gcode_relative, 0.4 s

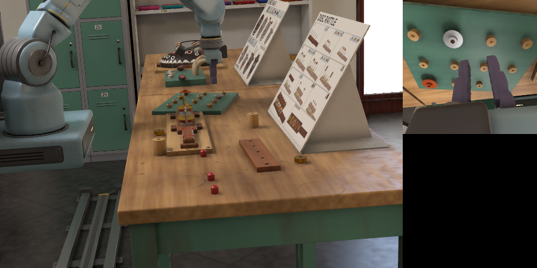R 536 261 80, 0 0 -100, 0 -100 0, 21. Base. Camera 392 -1677 405, 5 97 -25, 100 -7 -6

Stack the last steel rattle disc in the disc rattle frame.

G91 G1 X12.9 Y28.0 Z-20.4
